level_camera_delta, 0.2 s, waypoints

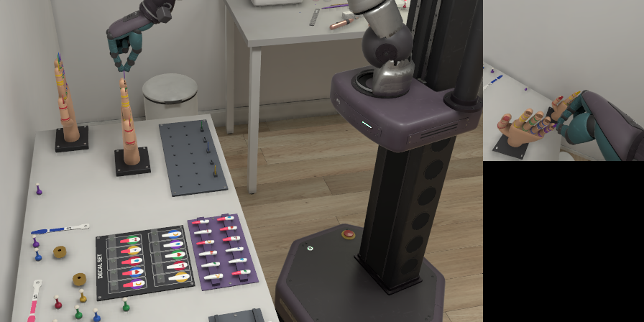R -269 613 1227, -13 99 -1, -99 -13 -9, 0, tips 15 40 124, 17 51 125, 7 45 62, -10 43 56, -22 41 51. Base. Camera 1629, 1 58 81, 100 -1 0

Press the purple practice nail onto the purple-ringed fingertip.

R500502501502500500500t502510496i501490496m500500500r500499500l501499500
